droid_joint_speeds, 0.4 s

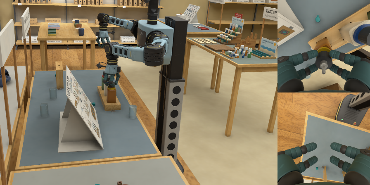R joints 117 109 -102 133 -87 106 100, 293 -404 200, 0 0 -100, -27 96 0, 28, tips 19 -22 109, 19 22 109, -19 22 109, -19 -22 109. L joints 91 72 -97 137 -95 86 -56, 338 224 124, 1 0 -100, -52 -86 -1, 23, tips 19 19 109, 19 -20 109, -19 -20 109, -19 20 109. Torso joints 683. Base. Camera 635 1873 728, -25 -90 -35, -97 25 5

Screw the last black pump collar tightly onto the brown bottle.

[0.00, 0.00, 0.00, 0.00, 0.00, 0.00, 0.00, 0.75, 0.000, 0.000, 0.000, 0.000, 0.000, 0.000, 0.000, 0.000, 0.000, 0.000, 0.000, 0.000, -0.09, 0.01, 0.09, -0.01, -0.01, 0.02, 2.18, 0.79, 0.000, 0.000, 0.000, 0.000, 0.000, 0.000, 0.000, 0.000, 0.000, 0.000, 0.000, 0.000, 0.000, 0.000, 0.000, 0.000]
